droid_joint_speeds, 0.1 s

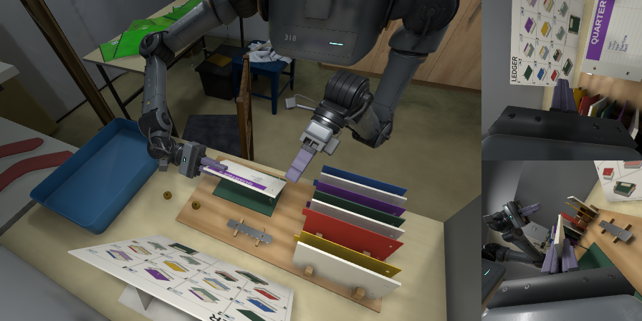R joints 48 55 -74 91 -18 52 -83, 488 -123 164, 1 100 -4, 64 -4 -77, 10. L joints 10 0 -23 134 3 -94 104, 495 78 259, 72 -25 -65, -67 0 -74, 0. Torso joints 412. Base. Camera 817 141 704, -55 -33 -77, -43 90 -7

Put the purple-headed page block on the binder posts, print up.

[-0.19, 0.01, 0.09, -0.01, -0.11, -0.01, 0.51, 1.00, 0.00, 0.00, 0.00, 0.00, 0.00, 0.00, -0.01, 1.00, 0.000, 0.000, 0.000, 0.00]
